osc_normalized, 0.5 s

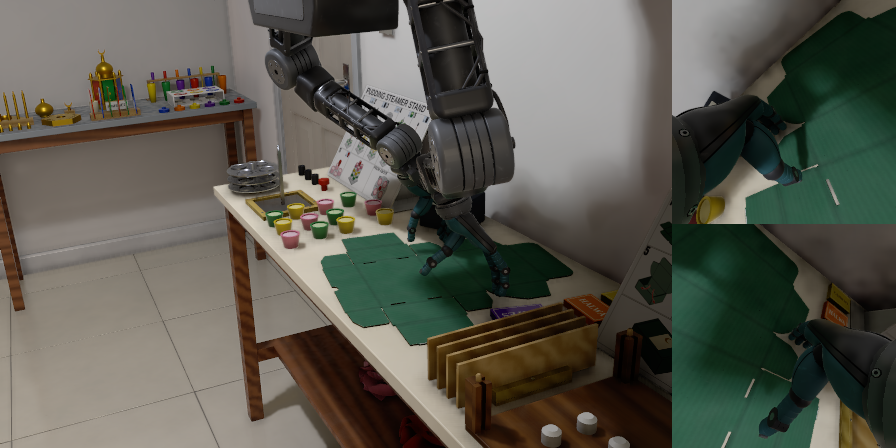R 187 -128 840, -36 -3 -93, 88 -32 -34, 96, tips 15 -25 116, 21 119 116, 4 120 117, -13 120 113. L 266 124 831, -19 6 -98, -98 5 20, 69, tips 15 -5 125, 21 -88 126, 4 -89 125, -12 -90 122. Base. Camera -488 -1181 1427, 35 87 -35, 92 -40 -5

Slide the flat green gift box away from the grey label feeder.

[-0.007, 0.001, -0.052, 0.000, 0.000, 0.000, -1.00, 0.000, 0.000, 0.000, 0.000, 0.000, 0.000, 0.000, 0.000, 0.000, 0.000, 0.000, 0.000, -0.004, 0.003, -0.053, 0.000, 0.000, 0.000, -0.46, 0.000, 0.000, 0.000, 0.000, 0.000, 0.000, 0.000, 0.000, 0.000, 0.000, 0.000, 0.000, 0.000, 0.000, 0.000]
